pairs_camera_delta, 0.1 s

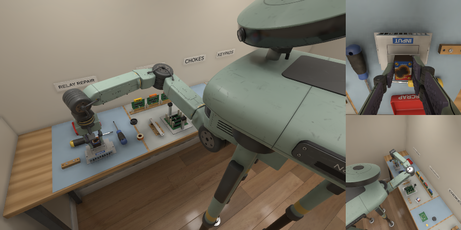R -351 115 720, -12 65 75, -86 31 -40, 31. Base. Camera 637, 3 -77 -64

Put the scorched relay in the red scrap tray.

position x=-24 y=-29 z=+19 rotation rx=+0.0 ry=+0.0 rz=+0.1 grip=-6 | base forward=+0 left=+0 turn_left=+0.0
